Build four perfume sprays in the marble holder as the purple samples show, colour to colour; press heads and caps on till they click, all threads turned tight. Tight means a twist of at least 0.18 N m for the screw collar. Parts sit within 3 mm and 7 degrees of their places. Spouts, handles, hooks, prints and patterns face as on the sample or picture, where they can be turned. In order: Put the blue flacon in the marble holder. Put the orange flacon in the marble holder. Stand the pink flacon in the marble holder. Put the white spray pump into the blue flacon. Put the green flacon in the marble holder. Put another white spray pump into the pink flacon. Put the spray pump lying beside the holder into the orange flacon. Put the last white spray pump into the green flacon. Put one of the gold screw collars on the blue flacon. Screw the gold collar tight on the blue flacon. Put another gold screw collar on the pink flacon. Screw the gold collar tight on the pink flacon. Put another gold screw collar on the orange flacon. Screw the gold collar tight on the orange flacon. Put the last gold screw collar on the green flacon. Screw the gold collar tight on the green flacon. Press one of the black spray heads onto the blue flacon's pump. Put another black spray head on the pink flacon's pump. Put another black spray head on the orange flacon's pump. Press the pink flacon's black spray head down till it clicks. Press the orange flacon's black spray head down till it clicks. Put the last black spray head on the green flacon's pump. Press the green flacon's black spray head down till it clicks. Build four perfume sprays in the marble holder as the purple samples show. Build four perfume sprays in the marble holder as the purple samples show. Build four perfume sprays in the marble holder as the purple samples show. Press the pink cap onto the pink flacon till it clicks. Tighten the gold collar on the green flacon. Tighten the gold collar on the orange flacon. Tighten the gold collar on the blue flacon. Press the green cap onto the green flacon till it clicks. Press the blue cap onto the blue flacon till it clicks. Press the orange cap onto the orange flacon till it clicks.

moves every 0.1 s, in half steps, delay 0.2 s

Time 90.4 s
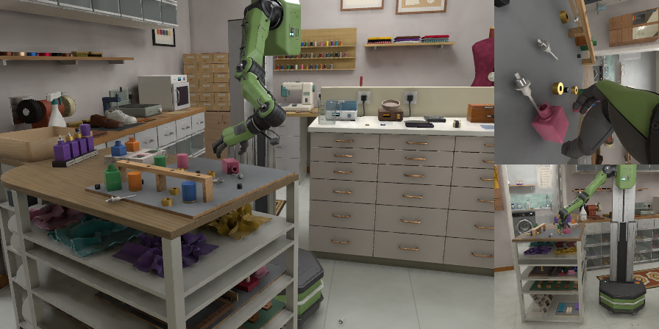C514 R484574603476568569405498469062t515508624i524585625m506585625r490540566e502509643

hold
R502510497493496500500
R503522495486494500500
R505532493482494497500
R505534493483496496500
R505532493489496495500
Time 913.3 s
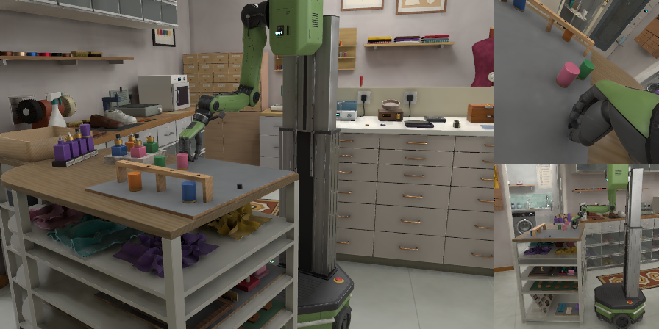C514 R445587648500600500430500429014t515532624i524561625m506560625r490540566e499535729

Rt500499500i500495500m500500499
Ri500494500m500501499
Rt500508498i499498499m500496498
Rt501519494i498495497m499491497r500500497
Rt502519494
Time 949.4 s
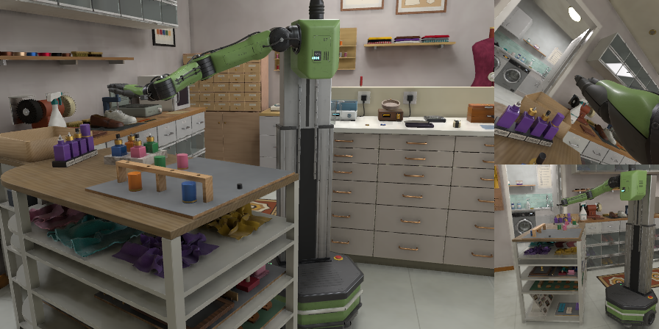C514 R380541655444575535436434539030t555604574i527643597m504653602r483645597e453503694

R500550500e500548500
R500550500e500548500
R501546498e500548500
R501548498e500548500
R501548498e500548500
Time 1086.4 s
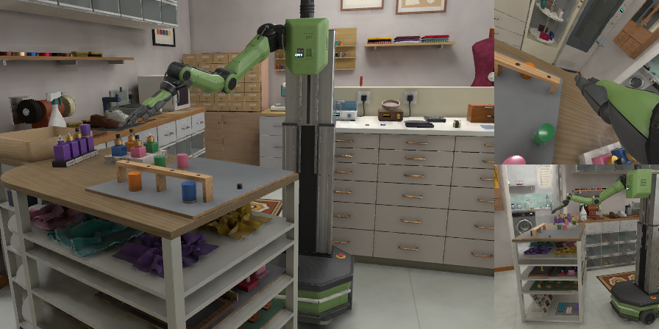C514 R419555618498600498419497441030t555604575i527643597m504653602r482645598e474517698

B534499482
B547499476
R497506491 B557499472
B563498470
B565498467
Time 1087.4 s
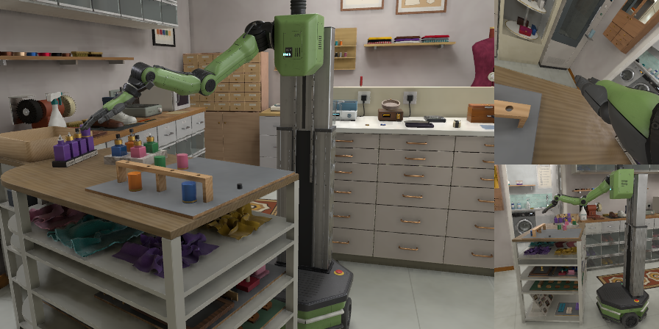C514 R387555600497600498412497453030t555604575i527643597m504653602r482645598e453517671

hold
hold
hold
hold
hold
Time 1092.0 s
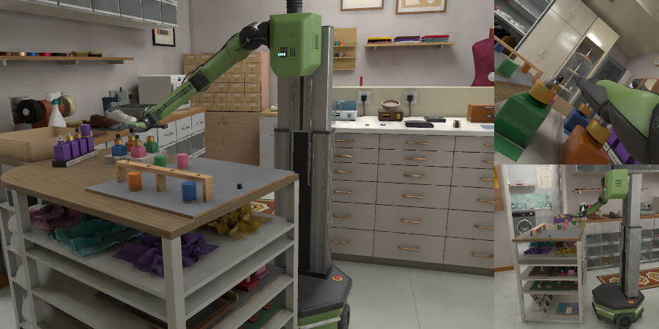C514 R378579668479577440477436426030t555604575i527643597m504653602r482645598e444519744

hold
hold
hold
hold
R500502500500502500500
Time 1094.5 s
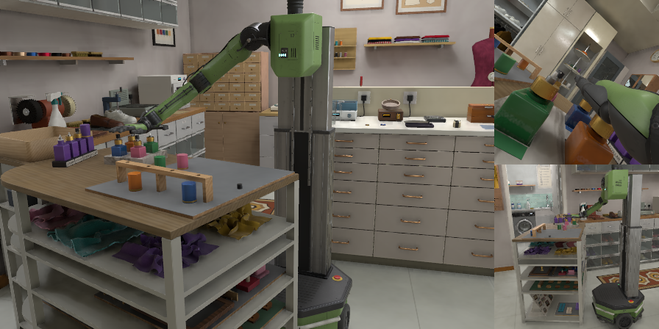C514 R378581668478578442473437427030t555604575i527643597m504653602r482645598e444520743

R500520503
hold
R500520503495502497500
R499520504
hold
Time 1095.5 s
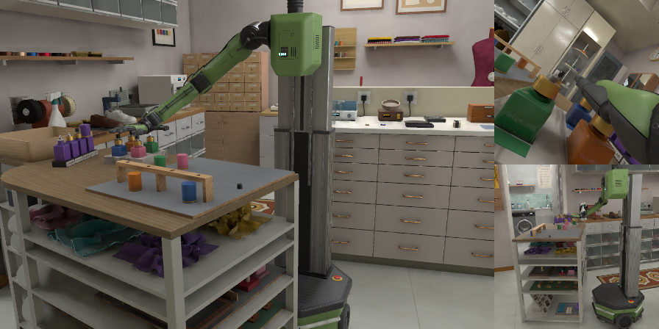C514 R378582668477578442471437427030t555604575i527643597m504653602r482645598e445521743

R501496498496496502500
R501492498498496503500
R501488498499496502500
R502484501500494503500
R502482501500492503500
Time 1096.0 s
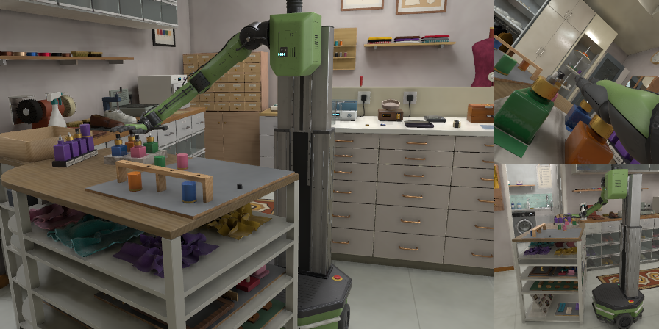C514 R378581668478577441475437427030t555604575i527643597m504653602r482645598e445520743

R502486501
hold
hold
hold
R500480500502494501500
R497460500500486503500
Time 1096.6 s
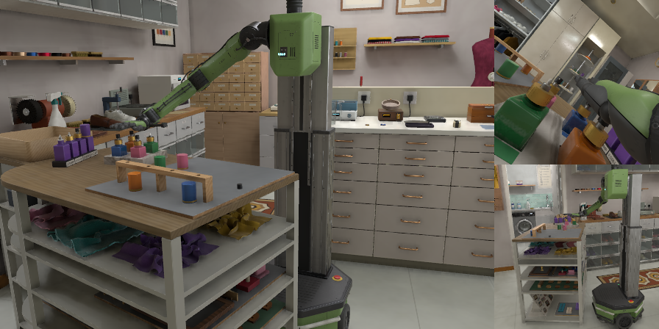C514 R378578668479577440478437426030t555604575i527643597m504653602r482645598e443517744

R494434501500478503500
R497420500500472503500
R498406499500468503500
R498404499500468503500
R498408499499470502500
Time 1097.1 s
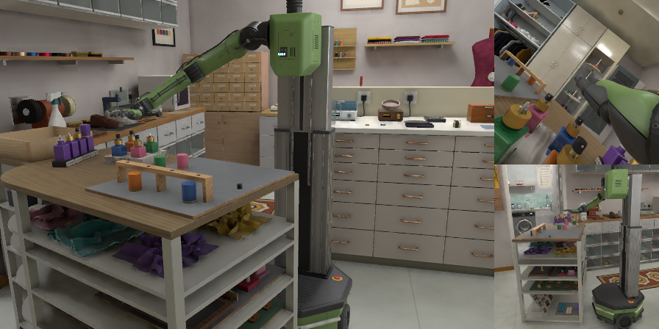C514 R378564668488577438492437423030t555604575i527643597m504653602r482645598e438508745

R501418498497474500500
R502430501497478500500
R502442501499482502500
R502464501499488502500
hold
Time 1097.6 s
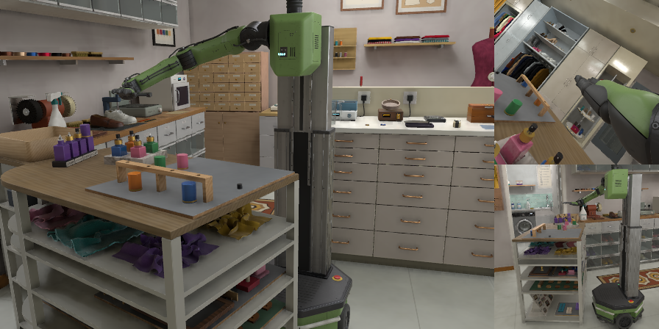C514 R378543668501577436511436424030t555604575i527643597m504653602r482645598e431493743

hold
hold
hold
Rt511492504i498496505m500493507r500499501
Rt523468520i494484515m499455524r501475518
Rt514438538i491472523m500409508r504430520
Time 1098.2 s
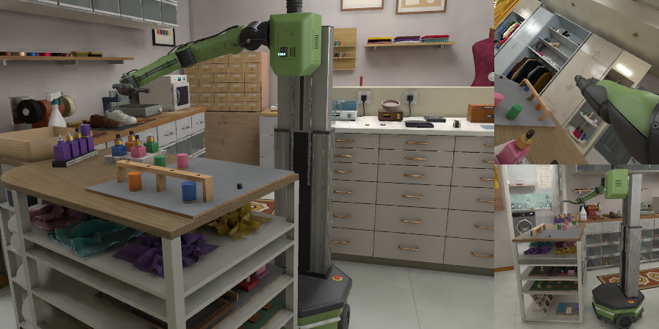C514 R378540668503576435514436425030t556603575i527643597m504653602r482645598e430491742

Rt478416544i491469520m502407468r507405484
Rt441416529m503444449r506429451
Rt451446510r504471453
Rt473473498
Rt488491497r500499494
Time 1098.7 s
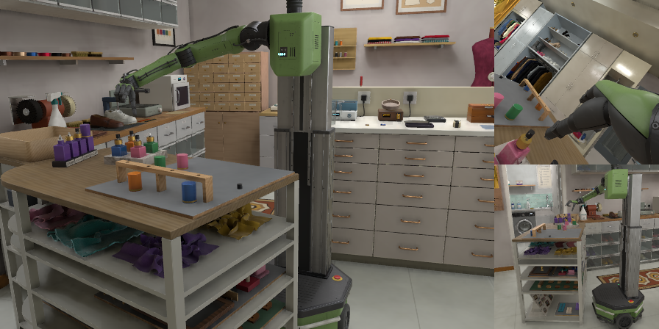C514 R378540668503576435514436425058t535503626i515608623m506545580r490541579e430491742

Ri500499500r500500497
B500500504
Rr500500499 B500500511
B500500519
B500500527
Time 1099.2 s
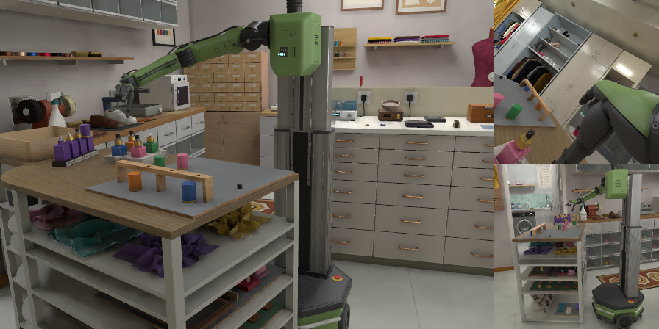C514 R378540667503576435515436425072t516488623i515605624m506544575r490540566e430491742

R501500496 B500500535
B500500543
R502500497 B500500550
B500500556
B500500561
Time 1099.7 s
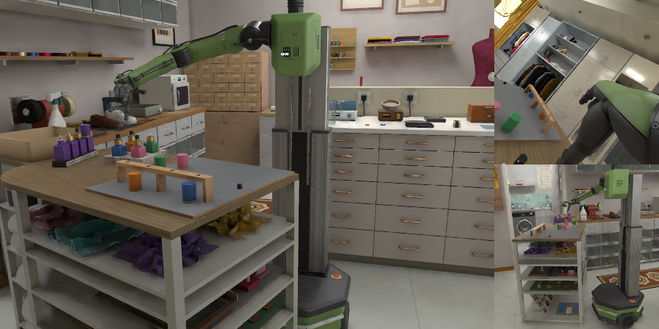C514 R384540647511576436523436427072t516488623i515605623m506544575r490540566e427491729

R501498498 B500500567
B499500573
B499500577
R503500500 B500500581
R503500500 B500500584
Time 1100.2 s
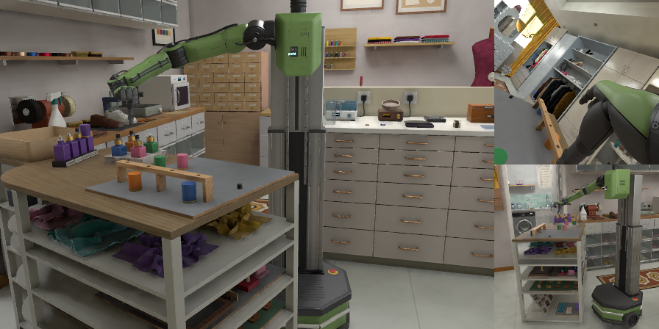C514 R403540609525576441540436434072t516488623i515605623m506544575r490540566e426490701

B500500587
R501500498 B500500588
B500500589
B499500590
B499500590
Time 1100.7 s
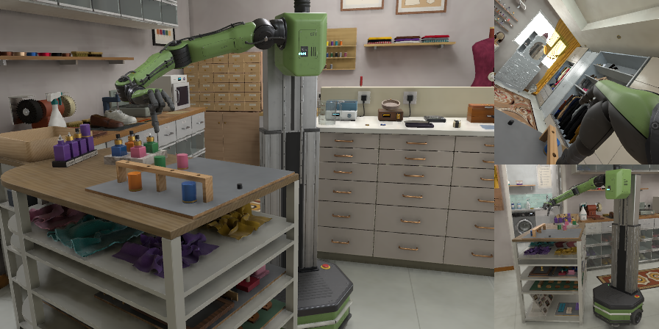C514 R440540569542576451557436449072t516488623i515605623m506544575r490540566e433491664

B500500589
B500500587
B500500584
B500500580
B500500576
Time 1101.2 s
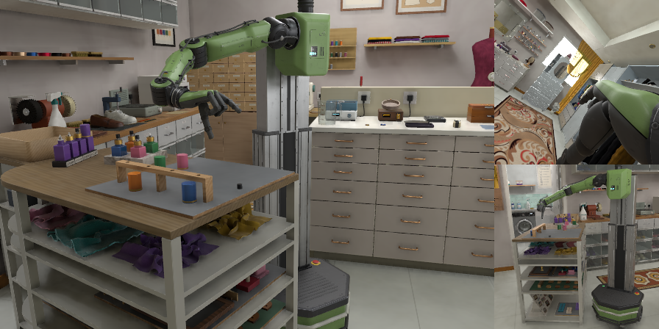C514 R488540541555576466570436470072t516488623i515605623m506544575r490540566e453490629

B499500571
B499500566
B500500560
B500500554
R498500499 B500500547
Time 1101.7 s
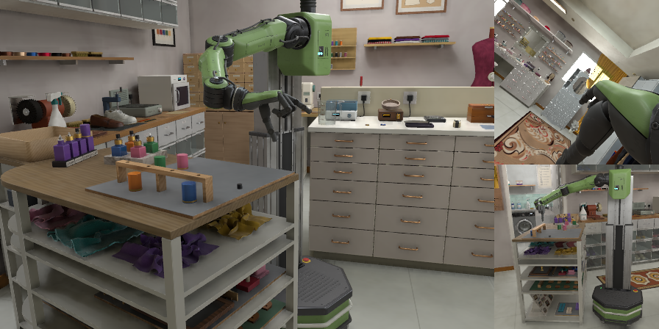C514 R533540531562576481576436488072t516488623i515605623m506544575r490540566e477490606

B500500540
B500500532
B500500525
R497500500 B500500517
R496500499 B500500509
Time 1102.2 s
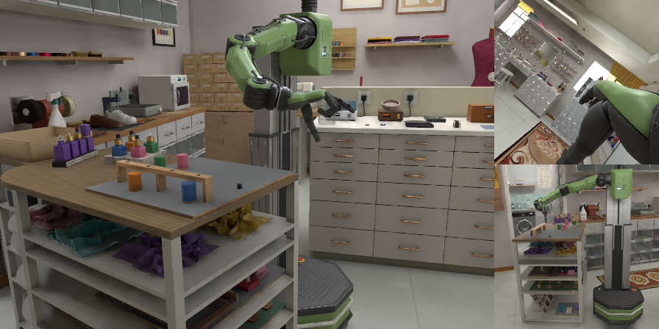C514 R559540530564576491577436500072t516488623i515605623m506544575r490540566e495491595

B502500502
B509500500
B520500499
B531500499
B540500499
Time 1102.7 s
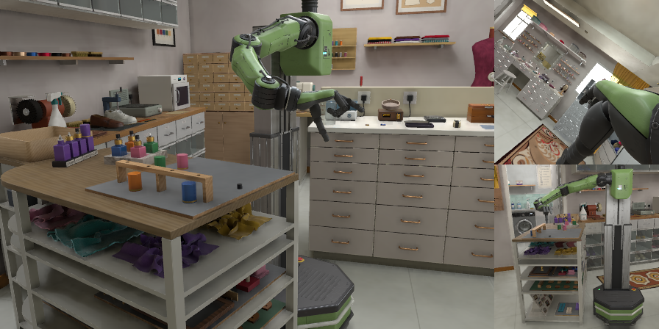C514 R564539529564576492576436502072t516488623i515605623m506544575r490540566e499491593

B548500499
B556500499
B563500499
B568500500
B571500500
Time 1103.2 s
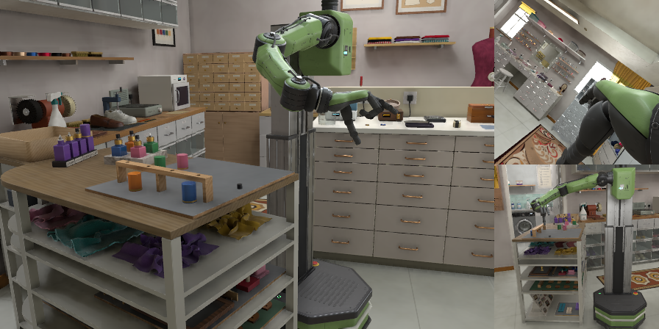C514 R584540516564576492576436502072t516488623i515605623m506544575r490540566e517491581

B573500501
B573500501
B573500501
B570500500
B566500500
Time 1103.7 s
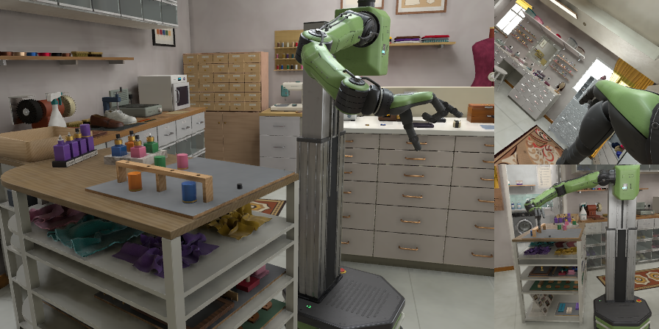C514 R616540496564576492577436502072t516488623i515605623m506544575r490540566e547491561

B561500501
B554500501
B546500501
B537500500
B528500500
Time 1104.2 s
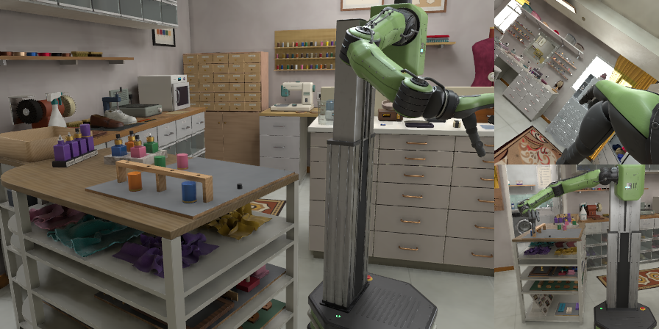C514 R643540478564576492577436502072t516488623i515605623m506544575r490540566e575491543

B518500500
hold
B501500496
B499500488
B500500477
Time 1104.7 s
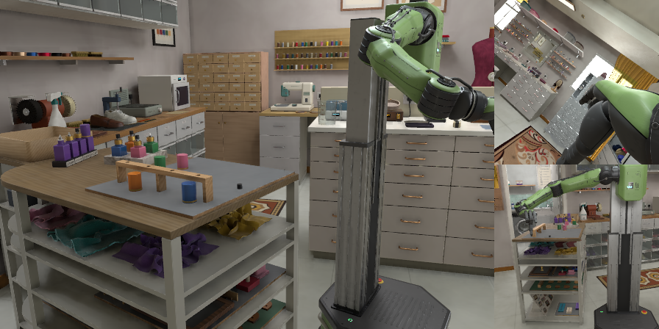C514 R651540472564576492577436502072t516488623i515605623m506544575r490540566e586491536

B500500466
R500502497 B501500457
B500500448
R496498502 B500500441
B500500433
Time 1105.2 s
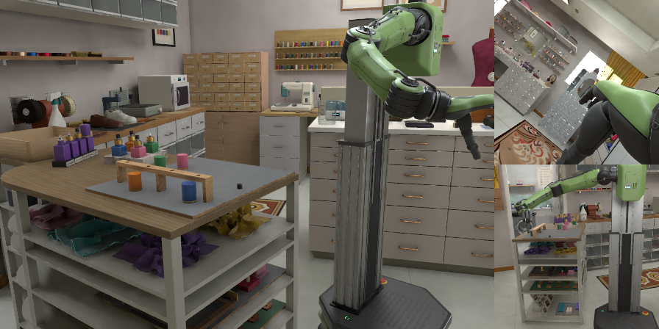C514 R631540472563576486576436494072t516488623i515605623m506544575r490540566e576491541

R498498503 B500500427
R499500502500502500500 B500500422
B500500418
B500500415
B500500414
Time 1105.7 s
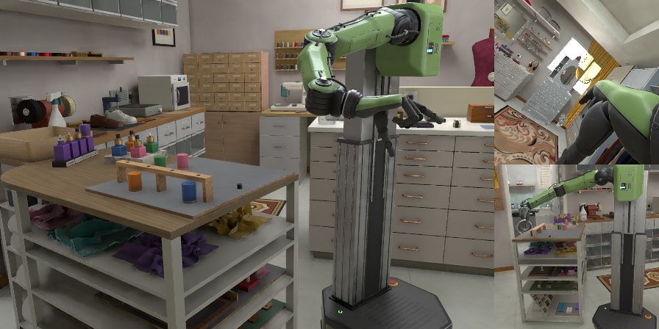C514 R587540480557576470572436475072t516488623i515605623m506544575r490540566e551491560

B500500413
B500500414
B500500415
B500500419
B500500424
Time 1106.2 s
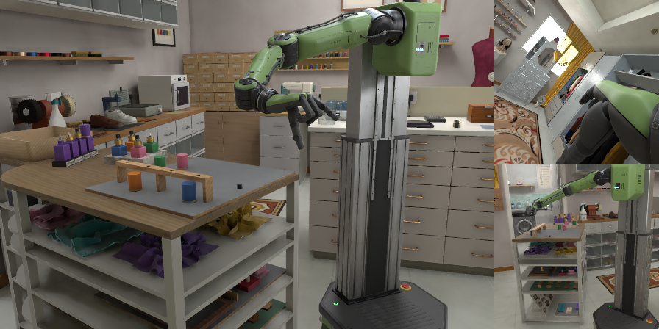C514 R537540504546576454561436454072t516488623i515605623m506544575r490540566e528491590

B500500430
B500500436
B500500443
R502500497 B500500451
B500500461
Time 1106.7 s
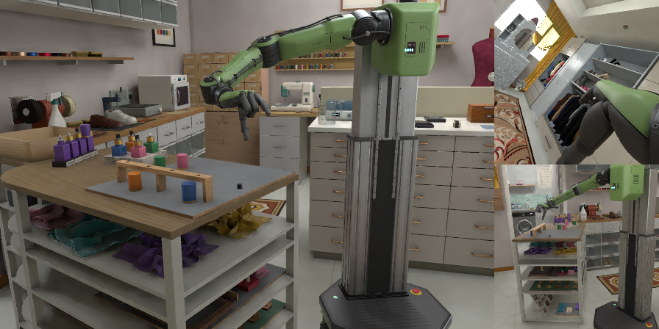C514 R504540534533576444548436440072t516488623i515605623m506544575r490540566e516491622

B500500470
R502500497 B500500480
B500500490
R504498498
hold
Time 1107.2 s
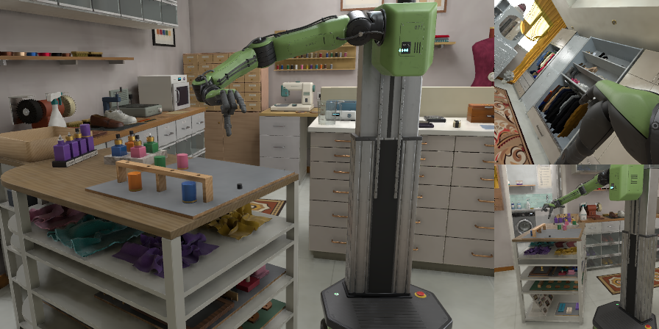C514 R491540550526576441540436435072t516488623i515605623m506544575r490540566e513491638

hold
R500500500
hold
hold
hold
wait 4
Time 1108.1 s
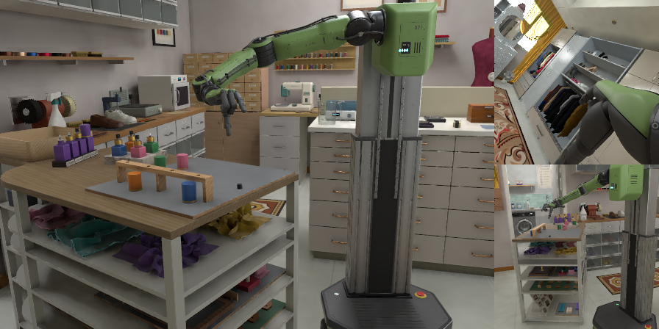C514 R491540550526576441540436435072t516488623i515605623m506544575r490540566e513491639

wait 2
R498500499500502500500t500502501i500498501
R489500492500508500500t500515502i500484502
R476502486501516498500t500517502i500482502
R463504479500526497500i500487500
R452504474498534496500t500510500i500490500
R443506473499538494500t499510500i499489500
R440506475500540493500t500511500i500488500
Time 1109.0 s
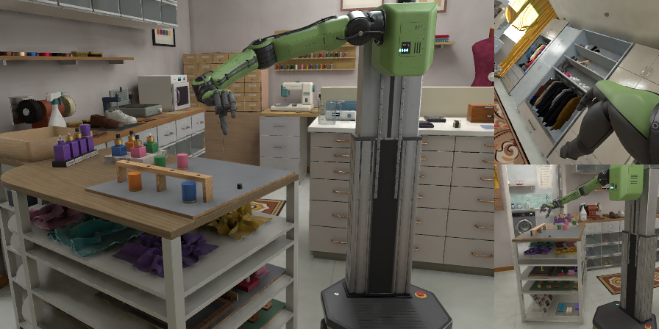C514 R485540547519576438530435430046t516505625i515587625m506544575r490540566e513492639

R439508479500540493500t500509500i500488500
R439506479499540492500t500509500i500494500
R441506483499540492500t500509500i500494500
R443508487499540492500t500502499i500494499m500500499
R442506492497538491500t500504499i501492499m500500497r500500498
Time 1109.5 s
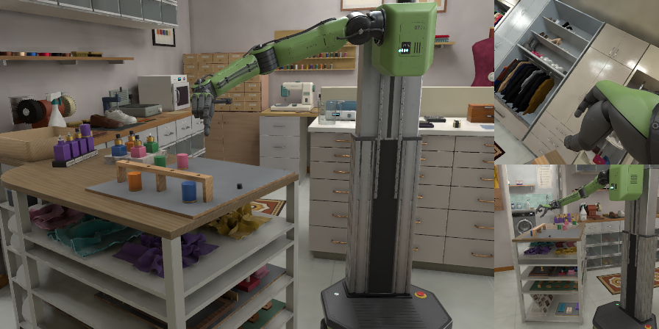C514 R470542541502575434500434425023t515520625i515571626m507543575r490540566e514497637

R444508493498538489500i500498500m499500500r500501500
R445508495496538488500t500507499i500497499m500500499r500500499
R446508497496538488500t499500500i500502500m500500501r500500501
R448510501496538488500t500500501i500503500m500500501
R453510501498538486500r500500501
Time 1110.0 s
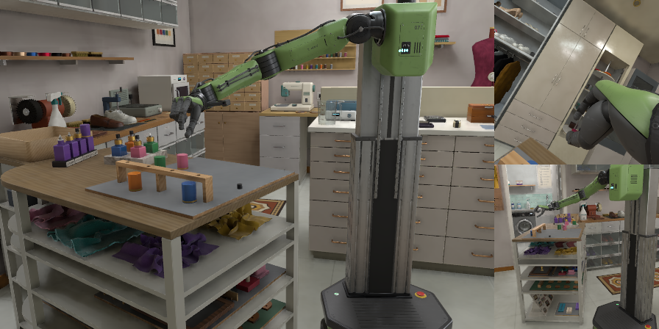C514 R455544540487574434469434432012t515527624i516564625m506543573r490540565e516501635

R453510504498538486500
R455510505496538485500
R458510507496538485500
R462510510496536485500
R463510511496536485500
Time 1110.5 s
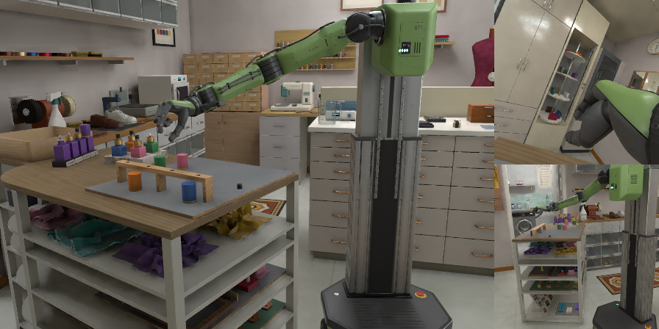C514 R442546541475575438440438449015t515526625i516567625m506543574r490540566e518505632

R465510512496536485500
R469512513494536484500
R474512513494536484500
R477512516494536484500
R480512515495536482500
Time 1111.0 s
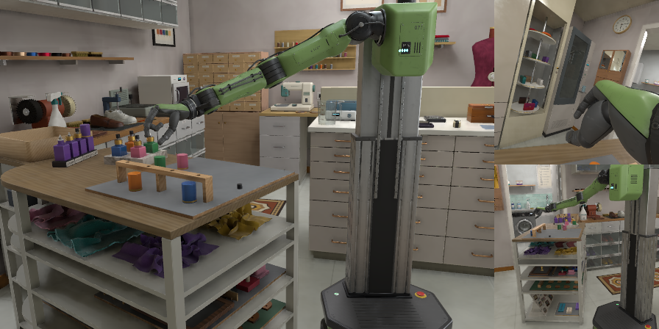C514 R433550544467576444420446474015t515526625i516567625m506543574r490540566e519508627

R484512516495536482500
R488510514496534485500
R493508510498522489500
hold
hold
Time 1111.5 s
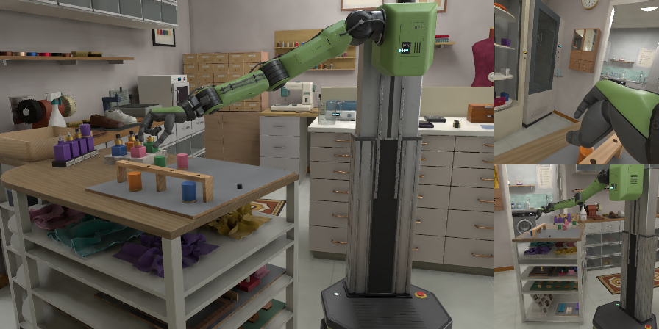C514 R429553548463579452409459503015t515526625i516567625m506543574r490540566e521510622

hold
hold
hold
R500496500
hold
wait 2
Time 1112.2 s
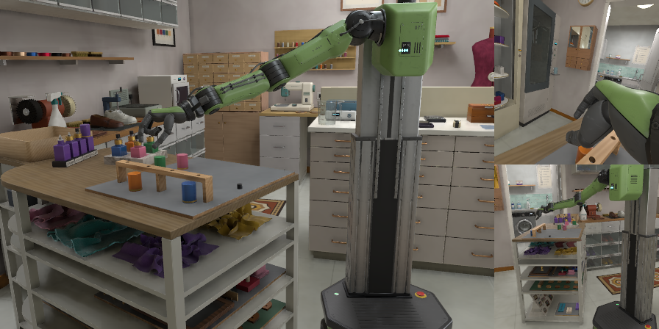C514 R428553549462579452409459504015t515526625i516567625m506543574r490540566e522510621

R500506507497514493500
R500512514496528485500
R502514514494536481500
R507514515494536481500
R511516515495534479500
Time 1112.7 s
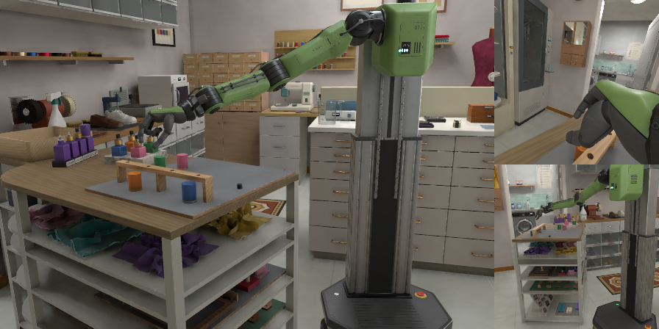C514 R428554550462580454408464513015t515526625i516567625m506543574r490540566e522511619

R514516515497534481500
R521516512497534481500
R526516511498534479500
R532518510498534479500
R536520508499534477500
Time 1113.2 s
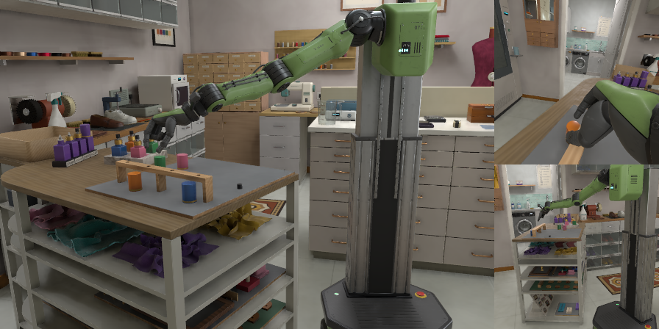C514 R431558554463585462412481543015t515526625i516567625m506543574r490540566e524511613

R544520506499534477500
R548518504502532477500
R557522503503532475500
R562522502504532476500
R572522499506530475500
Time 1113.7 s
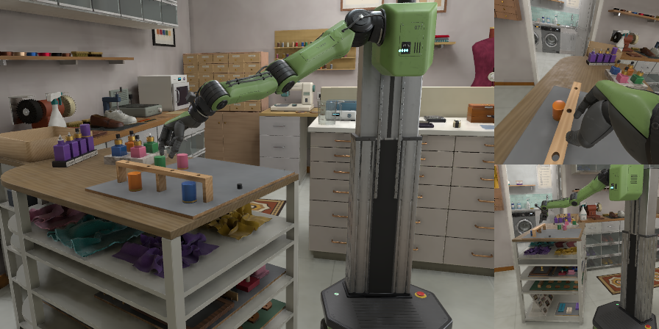C514 R441564556471591471426497567015t515526625i516567625m506543574r490540566e527511605

R577522498508530474500
R586524496509528472500
R590526497513528475500
R597524497516526474500
R599526498518522474500
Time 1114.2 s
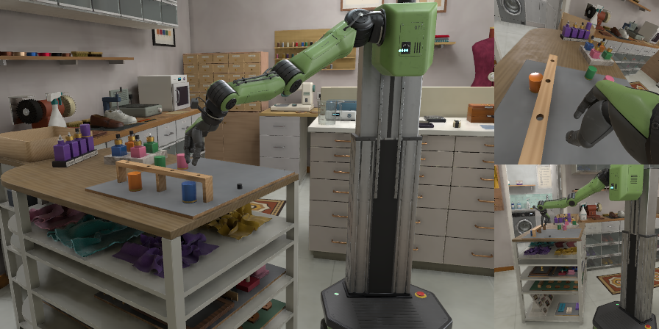C514 R460570556485597483448507585015t515526625i516567625m506543574r490540566e532511596

R594524498518518478500
R588524500517512483500
R572524502515504489500
R561524504512498494500
R545522505508494499500
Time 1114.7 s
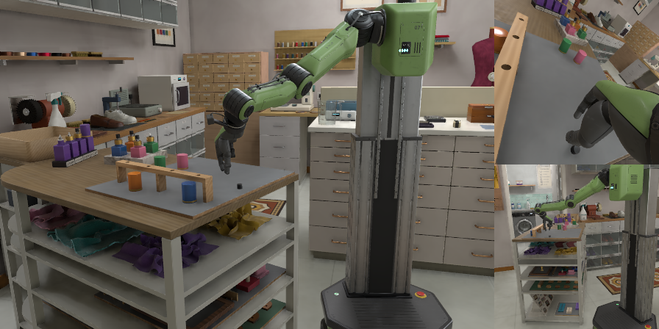C514 R484576556503600498465503594015t515526625i516567625m506543574r490540566e539515590

R534518504504494501500
R518512503502496501500
hold
hold
hold
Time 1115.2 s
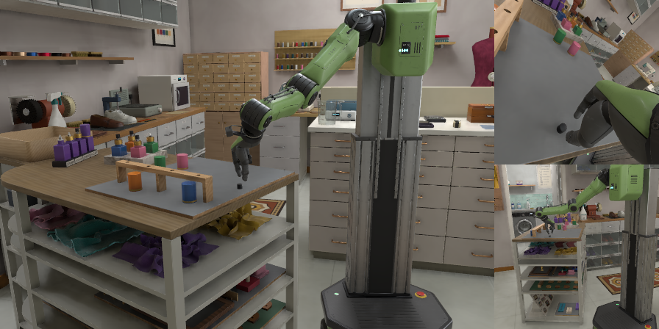C514 R495581557504600505462497592015t515526625i516567625m506543574r490540566e543522592

R497508498497498505500
R493518495493496507500
R492526494493496507500
R492524497493498503500
R494522498
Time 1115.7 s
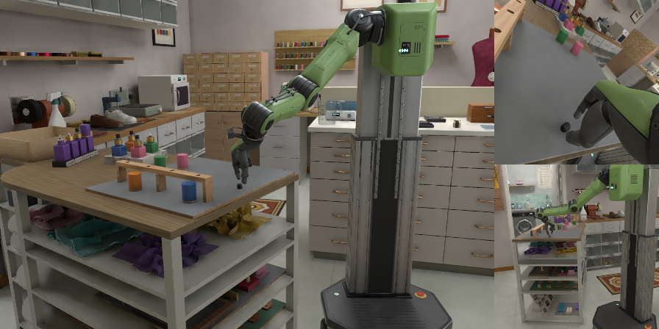C514 R494584557501600502460499592015t515526625i516567625m506543574r490540566e543524593

R498516499
hold
R501502498
hold
R500500500
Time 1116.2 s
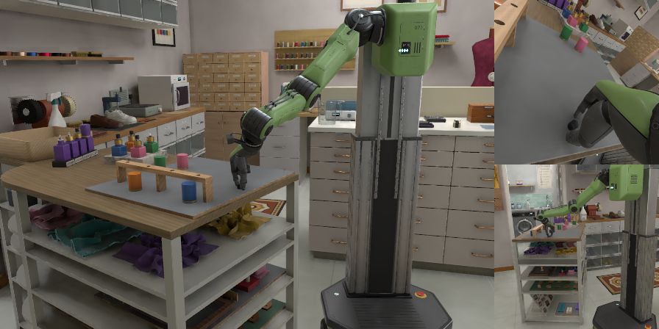C514 R493588556501600500460501592015t515526625i516567625m506543574r490540566e544524593

hold
hold
R500502500t500500499
R500504500
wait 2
R501504498500498500500i499501501
hold
R500504500500500500500
hold
Ri499502500
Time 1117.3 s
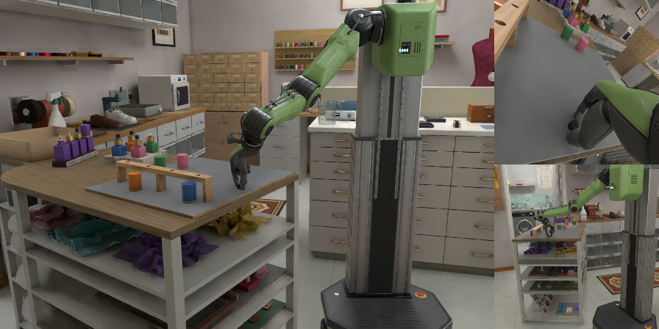C514 R493588556500600499459501591015t515526624i515567625m506543574r490540566e544524593

R501500498
R501498498
R500498497
hold
Ri500499500
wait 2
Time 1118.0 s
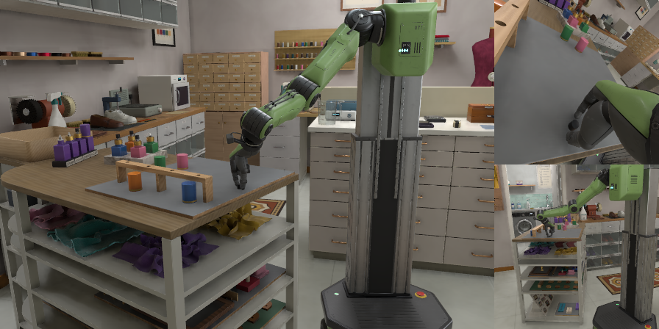C514 R493588556500600499460501591015t515526624i515568625m506543574r490540566e544524593

Rt500503501i500495500
hold
Rt500504500i501494500
Rt500505500i501494500
Rt500505500i501494500
Rt500505500i501494500
Rt500504499i500495499
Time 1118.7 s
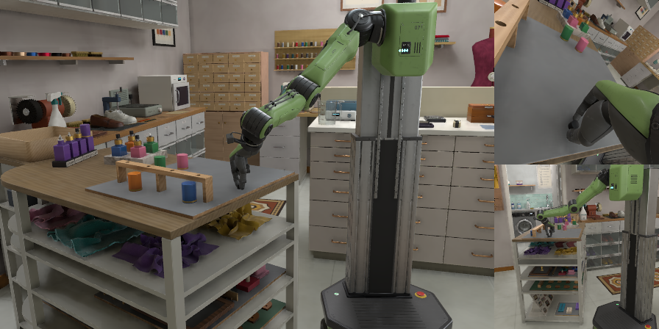C514 R493588556500600499460501591007t515530625i516561626m506543574r490540566e544524593

Rt501511496i502489495m500500498r500500498
Rt502519493i503482492m500500497r500500497
Rt502521492i503481492m500500497r500500497
Rm500500497r500500497
Rm500500497r500500497
